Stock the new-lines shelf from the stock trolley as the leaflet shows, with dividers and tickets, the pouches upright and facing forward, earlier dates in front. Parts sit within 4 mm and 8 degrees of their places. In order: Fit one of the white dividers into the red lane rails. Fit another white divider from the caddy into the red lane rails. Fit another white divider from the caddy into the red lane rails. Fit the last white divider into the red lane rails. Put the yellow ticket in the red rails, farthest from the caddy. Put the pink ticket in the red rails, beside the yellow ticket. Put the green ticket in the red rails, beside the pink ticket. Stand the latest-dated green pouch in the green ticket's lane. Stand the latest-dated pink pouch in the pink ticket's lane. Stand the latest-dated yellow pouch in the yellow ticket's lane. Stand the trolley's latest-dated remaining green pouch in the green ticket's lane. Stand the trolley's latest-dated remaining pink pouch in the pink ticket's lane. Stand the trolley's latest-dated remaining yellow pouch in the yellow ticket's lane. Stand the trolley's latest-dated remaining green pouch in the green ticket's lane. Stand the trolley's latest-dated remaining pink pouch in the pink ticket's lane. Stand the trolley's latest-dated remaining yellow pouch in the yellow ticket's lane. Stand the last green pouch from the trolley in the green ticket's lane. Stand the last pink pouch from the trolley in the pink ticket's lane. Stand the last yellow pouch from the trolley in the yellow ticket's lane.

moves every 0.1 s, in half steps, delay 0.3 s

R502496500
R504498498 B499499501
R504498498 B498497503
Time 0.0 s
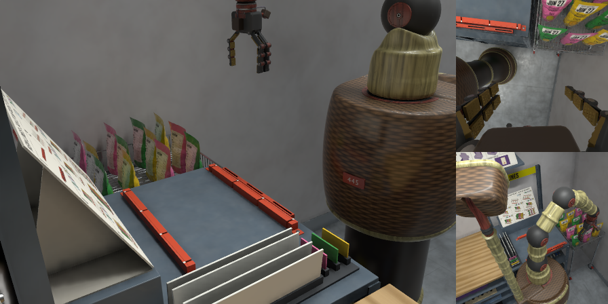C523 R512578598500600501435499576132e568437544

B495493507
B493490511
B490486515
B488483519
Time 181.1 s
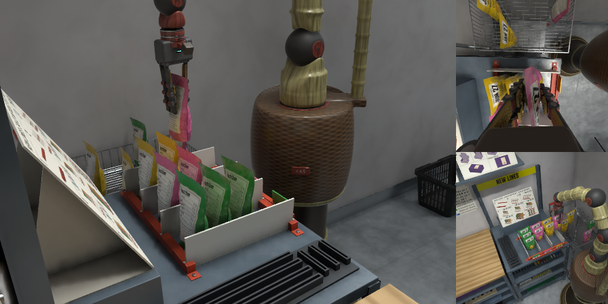C523 R466588530499600501581500559028e535463590

R569516389
R560538403
R540568438
R521588470
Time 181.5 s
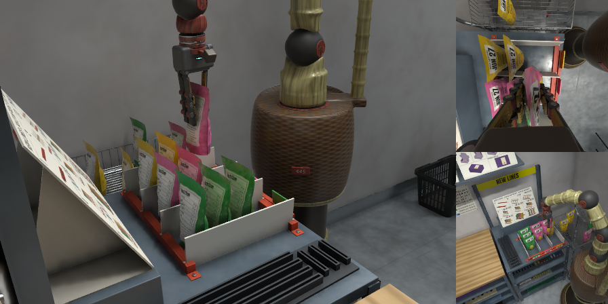C523 R479589509499600501581500559028e536466579

R506596492
R501592499
R501578501
R501560501
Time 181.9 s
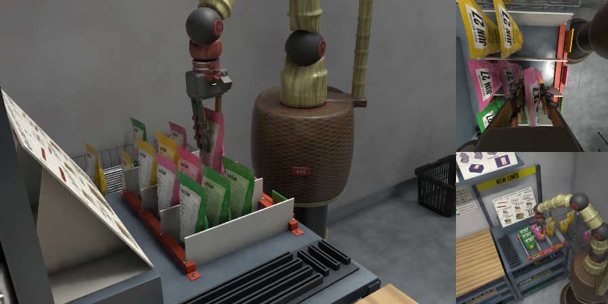C523 R484608500500600501581500559028e532472569

R501532501
hold
hold
hold
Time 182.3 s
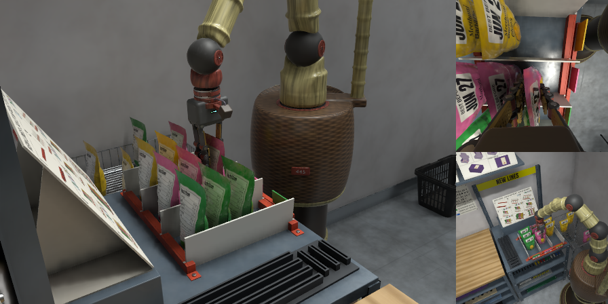C523 R484619500500600500581500559028e528477563

hold
hold
hold
R503506503
R501514504
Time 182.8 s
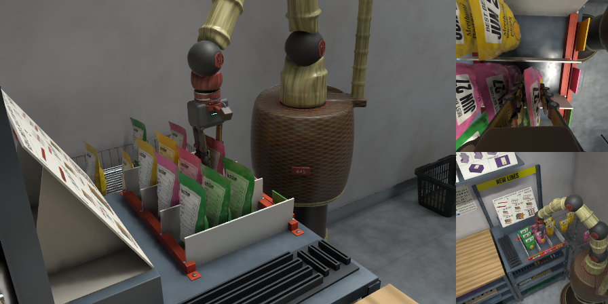C523 R484619500500600500581500559028e528477563

R501524504
R500526503
R503522503
R503510503
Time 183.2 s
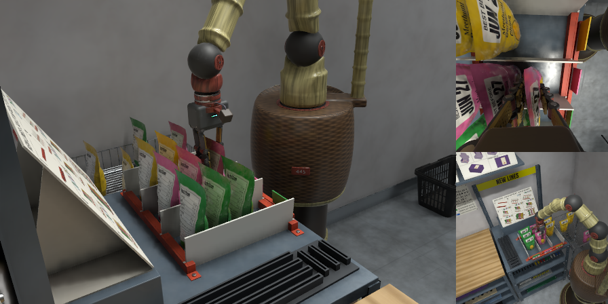C523 R484621500500600500581500559028e527479562

R503502503
R503500503500500500514
hold
hold
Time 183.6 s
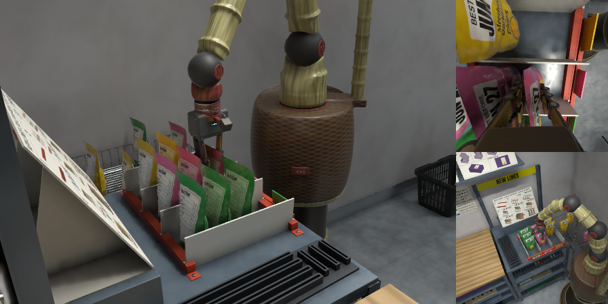C523 R484625500500600500581500559028e526480561

hold
R501498501
hold
hold
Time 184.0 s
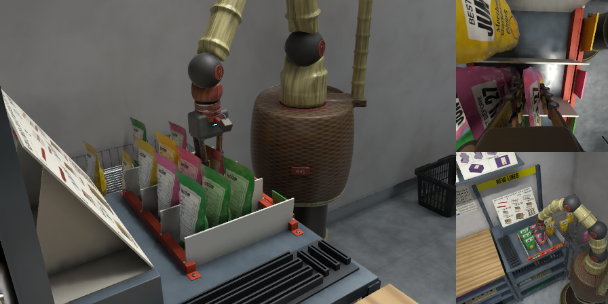C523 R484626500500600500581500559034e526480561

hold
hold
hold
hold
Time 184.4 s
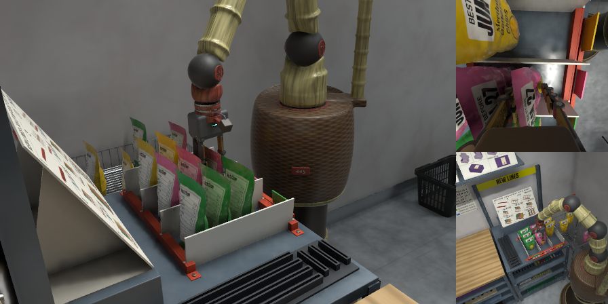C523 R484626500500600500581500559042e526480561

hold
R501492501
R503474503
R503448503500500500504
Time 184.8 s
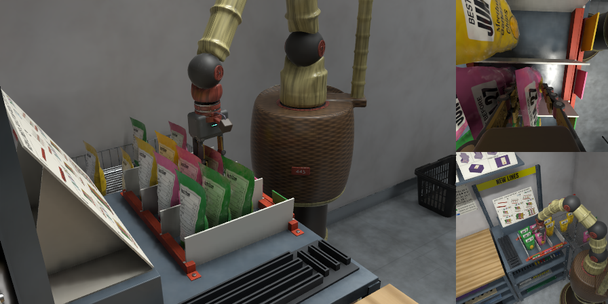C523 R484626500500600500581500559042e526480561

R504412502
R500386503
R490372510
R474380525500500500500
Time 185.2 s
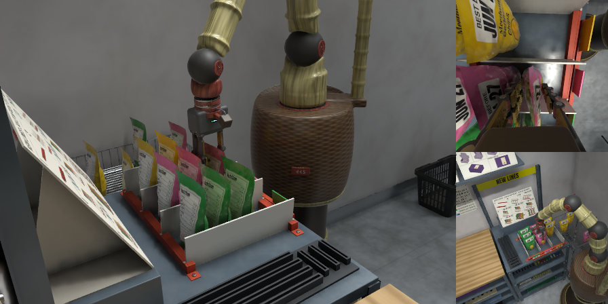C523 R484617500500600500581500559042e529476565

R439420546
R407464571
R388494583
R385498585
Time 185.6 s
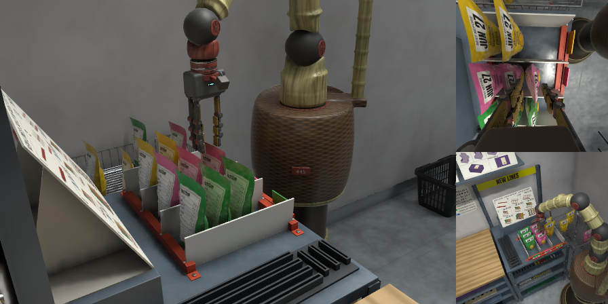C523 R479594504499600499581501559042e533468575

R387500587
R388498585501498501500
R388496585
R388496585
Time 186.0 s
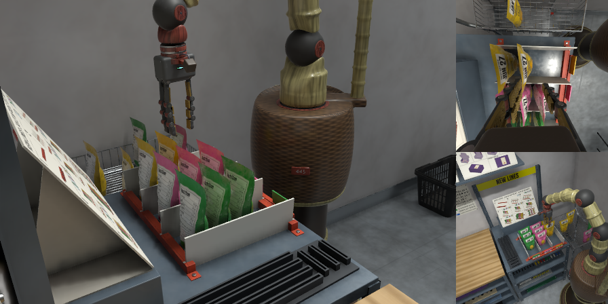C523 R459594519501600499581500559046e524469580

R390498587
R388500585
R388504585501498501500
R390510584
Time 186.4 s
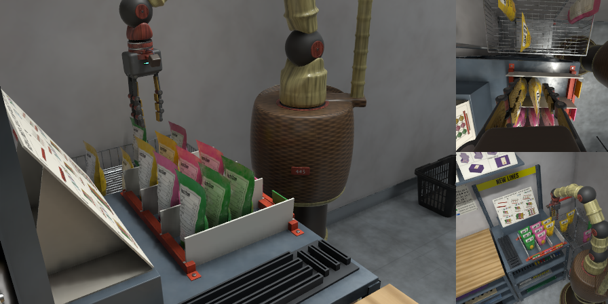C523 R433594538501600499581500559046e512473584

R397536580
R403560575500500503496
R408578572
R410580571501498504500
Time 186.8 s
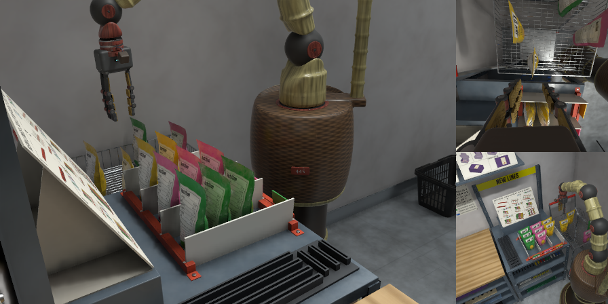C523 R413596552501600500580499560046e498480588

R414578567
R423572561500498503510
R442556549
R459536535500500503504
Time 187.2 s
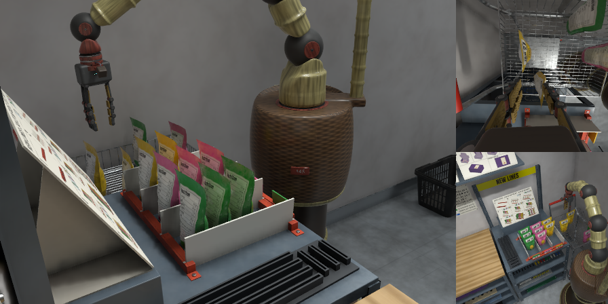C523 R394611566501600500580499560045e482494591

R481516518
R496504507
hold
R501496501501500501500
